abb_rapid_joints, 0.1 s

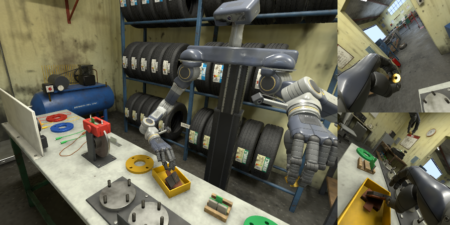R joints 90 31 -104 94 98 -50 -81, 434 -97 893, 27 47 -84, 36 76 55, 29, tips 15 22 124, 24 66 126, 6 66 125, -10 41 62, -22 40 56. L joints 61 76 -74 105 33 -65 50, 604 290 1153, 44 7 -90, -89 -12 -44, 19, tips 15 -30 124, 23 -64 125, 6 -63 125, -10 -43 56, -22 -42 51. Torso joints 645. Base. Camera 983 219 1379, -80 -49 -34, -53 84 5
T_ROB_R: MoveAbsJ [90.5,31.0,-104.3,93.6,97.7,-50.2,-81.0], vmax, fine, tool0;
T_ROB_R: g_MoveTo 29.4;
T_ROB_R: Set_thumb [15.3,21.9,123.8];
T_ROB_R: Set_index [23.6,66.5,125.8];
T_ROB_R: Set_middle [6.4,66.1,125.0];
T_ROB_R: Set_ring [-10.3,40.8,61.7];
T_ROB_R: Set_little [-21.7,39.5,55.9];
T_ROB_L: MoveAbsJ [61.3,76.2,-73.6,104.7,33.0,-65.0,50.2], vmax, fine, tool0;
T_ROB_L: g_MoveTo 18.6;
T_ROB_L: Set_thumb [14.7,-29.8,124.2];
T_ROB_L: Set_index [23.5,-63.9,125.2];
T_ROB_L: Set_middle [5.9,-62.9,124.9];
T_ROB_L: Set_ring [-10.0,-42.9,56.0];
T_ROB_L: Set_little [-21.8,-41.8,51.1];
Set_torso [644.7];
Set_base [0.0,0.0,0.0];

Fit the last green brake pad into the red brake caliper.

T_ROB_R: MoveAbsJ [84.1,34.6,-103.7,101.8,84.8,-43.2,-62.8], vmax, fine, tool0;
T_ROB_R: g_MoveTo 30.0;
T_ROB_R: Set_thumb [15.2,23.5,124.3];
T_ROB_R: Set_index [23.8,67.7,125.8];
T_ROB_R: Set_middle [6.4,66.7,125.0];
T_ROB_R: Set_ring [-10.3,41.5,63.9];
T_ROB_R: Set_little [-21.0,39.2,57.7];
T_ROB_L: MoveAbsJ [61.2,76.2,-73.6,104.6,33.0,-65.0,50.2], vmax, fine, tool0;
T_ROB_L: g_MoveTo 3.7;
T_ROB_L: Set_thumb [16.6,-43.9,120.1];
T_ROB_L: Set_index [22.2,-55.3,122.6];
T_ROB_L: Set_middle [6.2,-57.5,122.6];
T_ROB_L: Set_ring [-10.1,-43.1,55.8];
T_ROB_L: Set_little [-21.4,-41.8,51.1];
Set_base [0.0,-0.1,0.0];
